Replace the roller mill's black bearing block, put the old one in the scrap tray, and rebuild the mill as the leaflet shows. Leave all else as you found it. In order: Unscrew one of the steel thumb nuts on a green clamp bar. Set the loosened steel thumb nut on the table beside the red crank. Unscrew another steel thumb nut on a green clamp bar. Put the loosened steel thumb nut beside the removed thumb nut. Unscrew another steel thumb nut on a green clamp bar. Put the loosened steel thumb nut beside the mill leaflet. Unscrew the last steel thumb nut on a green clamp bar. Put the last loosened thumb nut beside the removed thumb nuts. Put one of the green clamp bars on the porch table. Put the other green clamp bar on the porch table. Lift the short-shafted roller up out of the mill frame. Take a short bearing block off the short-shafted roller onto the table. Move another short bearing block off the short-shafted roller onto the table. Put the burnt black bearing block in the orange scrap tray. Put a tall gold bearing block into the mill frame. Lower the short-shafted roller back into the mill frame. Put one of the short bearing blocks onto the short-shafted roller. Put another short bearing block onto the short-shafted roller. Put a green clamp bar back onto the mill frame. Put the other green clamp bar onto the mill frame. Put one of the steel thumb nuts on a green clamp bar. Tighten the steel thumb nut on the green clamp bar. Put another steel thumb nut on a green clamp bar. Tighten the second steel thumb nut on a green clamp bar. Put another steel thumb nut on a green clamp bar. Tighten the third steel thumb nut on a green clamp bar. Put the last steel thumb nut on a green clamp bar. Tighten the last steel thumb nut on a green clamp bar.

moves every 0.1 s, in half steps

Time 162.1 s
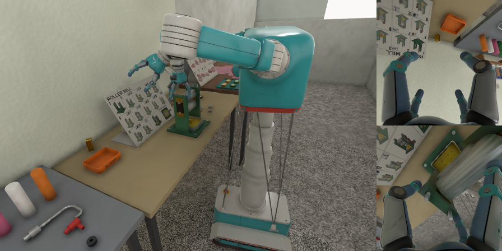C529 R484600504500600500588500453086t500449623i596500609m500549624r404500609e522546565 L450562459424564508538554425104t500559623i559500623m500442624r441500623e497516384

Rt500509500m500485499r505500504
Rt500509499i495500504m500485498r505500504
Ri495500504m500485498r505500504
Ri495500504r505500504
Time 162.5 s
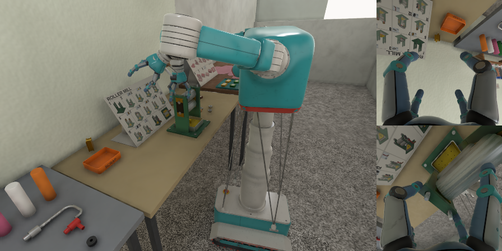C529 R484600504500600500588500453083t500451623i591500613m500548623r409500613e522546565 L450562459424564508538554425104t500559623i559500623m500442624r441500623e497516384

Ri494500504r506500504
Ri494500504r506500504
Ri494500504r506500504
R500496500i494500503r506500503
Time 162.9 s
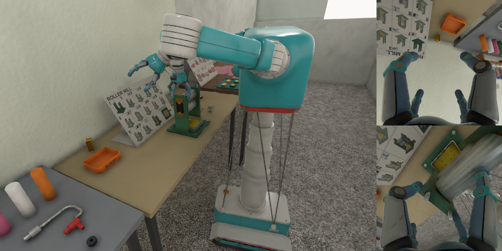C529 R484600504500600500588500453083t500451623i583500618m500548623r417500618e522546565 L450562459424564508538554425104t500559623i559500623m500442624r441500623e497516384

R502486501
R502476501i496500502r504500502
R502470501i495500502r504500502
R501468498
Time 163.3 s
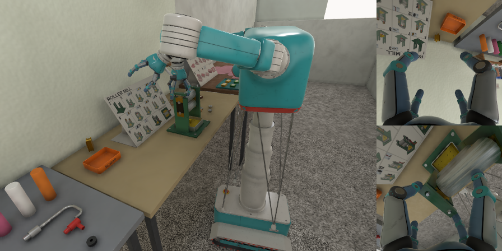C529 R484595504500600500588500453083t500451623i577500621m500548623r422500621e522544565 L450562459424564508538554425104t500559623i559500623m500442624r441500623e497516384

R501468498
R502476501
R502486501
hold
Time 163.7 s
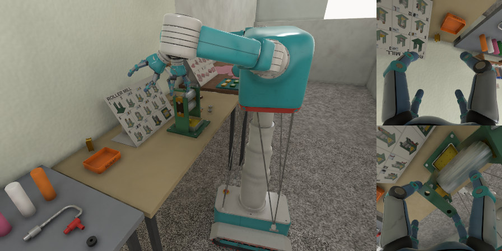C529 R484591504500600500588500453083t500450623i575500622m500547623r423500621e522541565 L450562459424564508538554425104t500559623i559500623m500442624r441500623e497516384

hold
hold
R508482507500498500500
R517468520502496501500
R533474548502492501500
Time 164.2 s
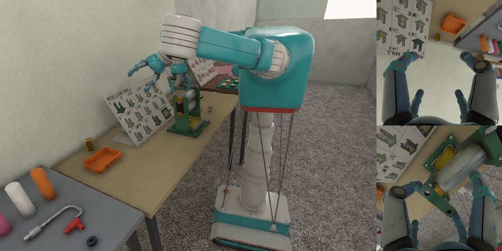C529 R485588506500600500589500454083t500450623i575500622m500547623r424500622e522540567 L450562459424564508538554425104t500559623i559500623m500442624r441500623e497516384

R549490577500490500500
R560498593500488500500
R562500596500488500500
R562502594500488500500
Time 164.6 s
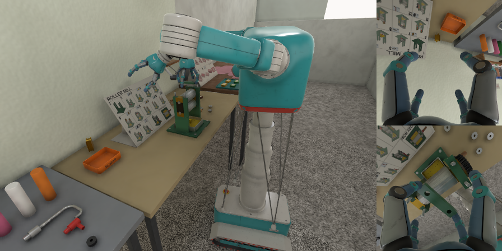C529 R497587523499600500592501462083t500450623i575500622m500547623r424500622e529540587 L450562459424564508538554425104t500559623i559500623m500442624r441500623e497516384

R562502596501488498500
R562502596501488498500
R562504594500488500500
R562512594500488500500
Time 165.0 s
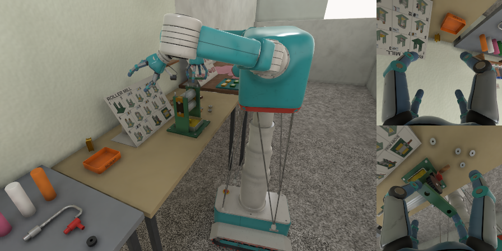C529 R510588544499600500595501470083t500450623i575500622m500547623r424500622e543541608 L450562459424564508538554425104t500559623i559500623m500442624r441500623e497516384

R560520593501488498500
R556536587501488498500
R551552582500488500500
R547564574502488501500
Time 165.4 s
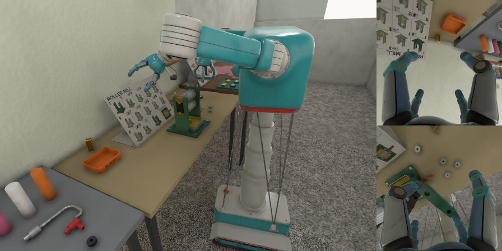C529 R523596563500600499598500479083t500450623i575500622m500547623r424500622e563543623 L450562459424564508538554425104t500559623i559500623m500442624r441500623e497516384

R544574567503488499500
R541580562501490498500
R539582561500490500500
R540582564500488500500
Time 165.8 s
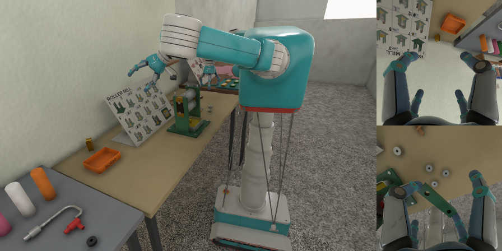C529 R531611575500600500599500486083t500450623i575500622m500547623r424500622e580547629 L450562459424564508538554425104t500559623i559500623m500442624r441500623e497516384

R541582562500488500500
R537582560499488502500
R534586557499488502500
R529590547500490500500e527518502
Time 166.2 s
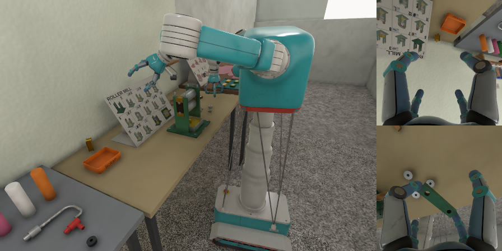C529 R541632590500600500600500497083t500450623i575500622m500547623r424500622e593549631 L450562459424564508538554425104t500559623i559500623m500442624r441500623e497516384

R522590535500490500500
R513576519500492500500
R506558508500494500500
R502542501
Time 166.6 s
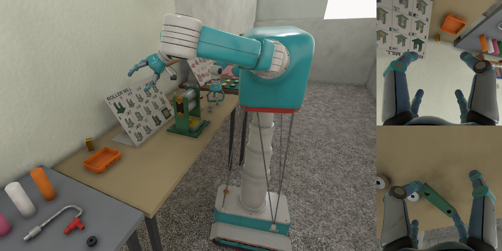C529 R544649596500600500600500503083t500450623i575500622m500547623r424500622e593556630 L450562459424564508538554425104t500559623i559500623m500442624r441500623e497516384

R501528498
R500514500
hold
hold
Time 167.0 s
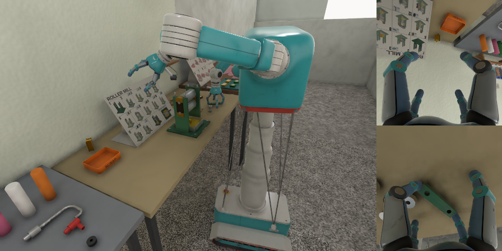C529 R544653595500600500600500504083t500450623i575500622m500547623r424500622e593559630 L450562459424564508538554425104t500559623i559500623m500442624r441500623e497516384

hold
hold
hold
hold
R500498500
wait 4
R500502500
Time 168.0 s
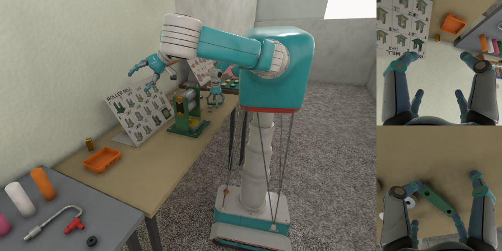C529 R544653596500600500600500503083t500450623i575500622m500547623r424500622e593559630 L450562459424564508538554425104t500559623i559500623m500442624r441500623e497516384

R500504500
R503506499
R503504499
R500504500
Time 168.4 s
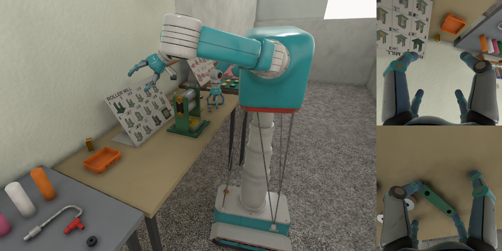C529 R544654596500600500600500503083t500450623i575500622m500547623r424500622e593560629 L450562459424564508538554425104t500559623i559500623m500442624r441500623e497516384

R500504500
R500498500
hold
hold
hold
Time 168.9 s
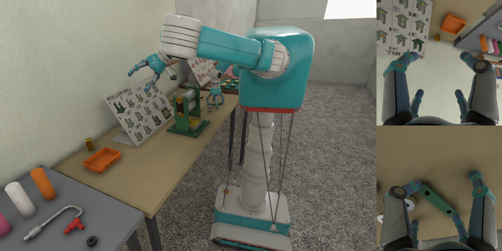C529 R544654596501600500600499503083t500450623i575500622m500547623r424500622e592560629 L450562459424564508538554425104t500559623i559500623m500442624r441500623e497516384

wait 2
Rt500506500m500491500r501500500
Rt500501500m500498500r501500500
Rt500499500m500501500r499500500
Rt500498500m500502500r499500500
